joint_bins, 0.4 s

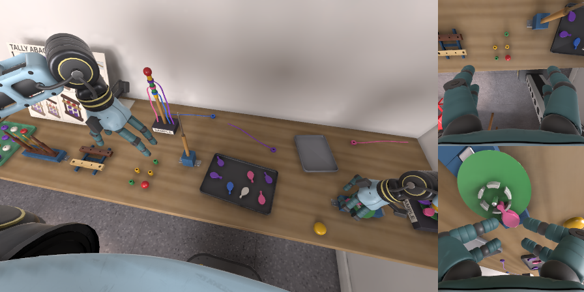R joints 88 72 -124 99 -82 40 44, 434 -328 28, 13 28 -95, -91 42 0, 31, tips 19 -24 109, 19 24 109, -19 24 109, -19 -23 109. L joints 33 87 -27 132 -88 96 -47, 348 322 244, 0 0 -100, 0 -100 0, 112, tips 19 66 131, 19 -66 131, -19 -66 131, -19 66 131. Torso joints 732. Base. Camera 123 18 641, 55 14 -82, 24 -97 0

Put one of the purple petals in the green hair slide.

139 112 131 158 101 138 179 71 128 128 128 128 128 128 128 128 128 128 128 128 127 128 127 128 127 126 128 255 128 128 128 128 128 128 128 128 128 128 128 128 130 128 128 128
